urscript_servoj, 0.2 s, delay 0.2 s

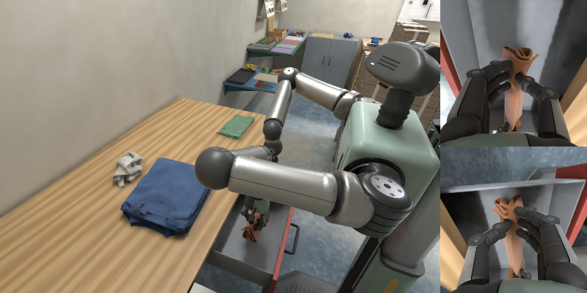R joints 100 31 -121 130 -65 -8 3, 358 -143 844, -3 -1 -100, -100 -2 3, 9, tips 0 -12 143, 23 10 146, 0 15 147, -23 11 146. L joints 98 16 -116 124 -66 -5 15, 352 57 843, -3 0 -100, 100 1 -3, 8, tips 0 12 143, 23 -11 146, 0 -15 147, -23 -11 146. Torso joints 726. Base. Camera 233 726 1635, 32 -77 -55, -91 -40 3
servoj([1.7463, 0.5449, -2.1108, 2.2655, -1.1322, -0.1373, 0.0542]) # right
rq_move(238) # right
set_thumb([0.000, -0.012, 0.143]) # right
set_index([0.023, 0.010, 0.146]) # right
set_middle([0.000, 0.015, 0.147]) # right
set_ring([-0.023, 0.011, 0.146]) # right
servoj([1.7042, 0.2870, -2.0272, 2.1605, -1.1471, -0.0932, 0.2539]) # left
rq_move(238) # left
set_thumb([0.000, 0.012, 0.143]) # left
set_index([0.023, -0.011, 0.146]) # left
set_middle([0.000, -0.015, 0.147]) # left
set_ring([-0.023, -0.011, 0.146]) # left
set_torso([0.726])
set_base([0.000, 0.000, 0.0000])

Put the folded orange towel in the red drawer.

servoj([1.6726, 0.5340, -2.1453, 2.2159, -1.0963, -0.2105, 0.0116]) # right
rq_move(254) # right
set_thumb([0.000, -0.003, 0.140]) # right
set_index([0.023, 0.005, 0.144]) # right
set_middle([0.000, 0.007, 0.144]) # right
set_ring([-0.023, 0.007, 0.144]) # right
servoj([1.6464, 0.2668, -2.0802, 2.1100, -1.1057, -0.1566, 0.2177]) # left
rq_move(255) # left
set_thumb([0.000, 0.003, 0.139]) # left
set_index([0.023, -0.007, 0.144]) # left
set_middle([0.000, -0.007, 0.144]) # left
set_ring([-0.023, -0.007, 0.144]) # left
set_base([0.000, 0.000, 0.0004])
